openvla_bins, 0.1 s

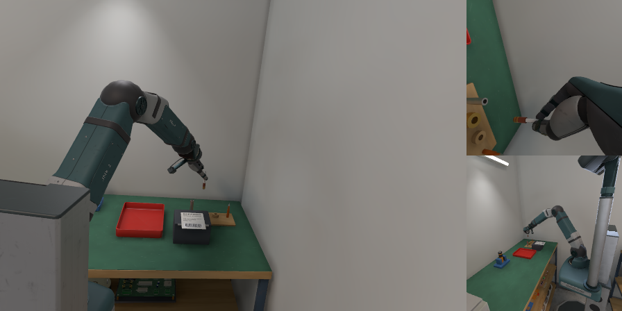R -109 77 1309, 47 74 48, -31 -38 87, 0, tips 15 38 124, 17 54 126, 6 44 65. Base. Camera 594, 13 -96 -26

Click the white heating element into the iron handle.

111 123 125 129 123 126 0 128 128 128 128 128 128 128 128 128 128 128 128
